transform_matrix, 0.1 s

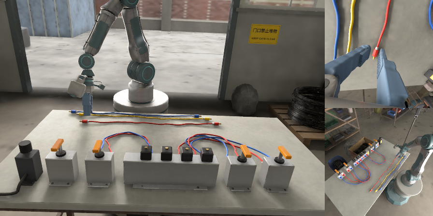R 336 -239 850, 27 1 -96, 96 6 27, 22. Base. Camera 1413 101 1369, -91 2 -40, 0 100 4
matrix: -0.062 0.960 0.274 0.336 0.998 0.061 0.014 -0.239 -0.004 0.274 -0.962 0.850; gripper: 0.022
base: 0.000 0.000 0.000

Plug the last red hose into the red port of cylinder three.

matrix: -0.063 0.960 0.274 0.338 0.998 0.061 0.015 -0.239 -0.003 0.274 -0.962 0.847
